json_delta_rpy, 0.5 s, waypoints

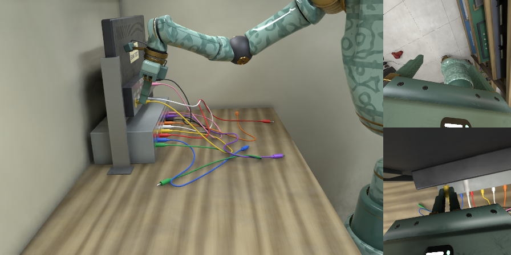R 434 -644 974, 20 -28 -94, -80 -60 1, 11. L 461 242 885, 0 0 -100, 0 -100 0, 110. Base. Camera 1176 180 1230, -72 -62 -31, -64 77 -5

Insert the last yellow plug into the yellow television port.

{"right": {"position": {"x": 7.8, "y": -11.8, "z": -0.3}, "rotation": {"roll": -0.2, "pitch": -0.1, "yaw": -0.1}, "grip": 0.00}, "left": {"position": {"x": 0.1, "y": -0.4, "z": 0.0}}}
